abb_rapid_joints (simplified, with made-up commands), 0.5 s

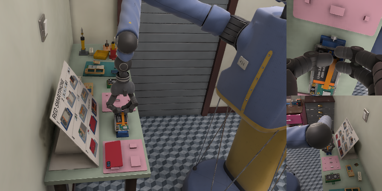R joints 112 39 -119 117 -69 8 -11, 680 -203 42, 0 0 -100, -100 8 0, 2, tips 0 -14 159, 15 9 159, -15 13 161. Torso joints 585. Camera 998 708 800, -35 -75 -56, -92 38 7
MoveAbsJ [112.1,39.2,-119.2,116.8,-69.3,8.4,-10.9], v10, fine, tool0;
g_MoveTo 2.1;
Set_thumb [0.0,-13.6,158.6];
Set_index [15.2,9.3,159.0];
Set_middle [-15.2,12.8,160.7];
Set_torso [585.5];

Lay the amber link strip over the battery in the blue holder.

MoveAbsJ [111.5,39.2,-119.3,116.7,-69.1,7.8,-10.9], v20, fine, tool0;
g_MoveTo 0.4;
Set_thumb [0.0,-12.1,157.8];
Set_index [15.2,9.7,159.0];
Set_middle [-15.2,10.2,159.3];
